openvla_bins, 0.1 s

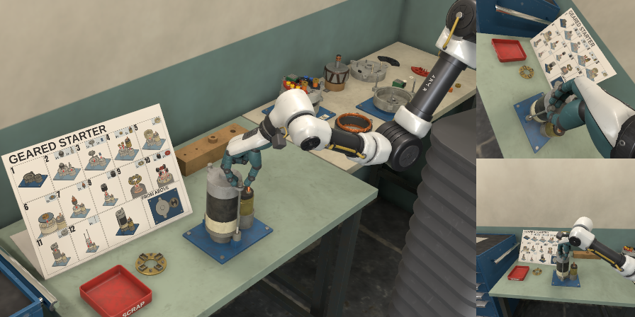R 7 50 1546, -5 84 54, -98 -14 12, 14, tips 15 32 124, 24 62 125, 6 61 125, -10 41 64, -22 40 58. Base. Camera 1107, 5 -83 -56

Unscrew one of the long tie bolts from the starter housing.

128 128 128 126 160 150 38 128 128 128 128 128 128 128 128 128 128 128 128 128 128 128 128 128 128
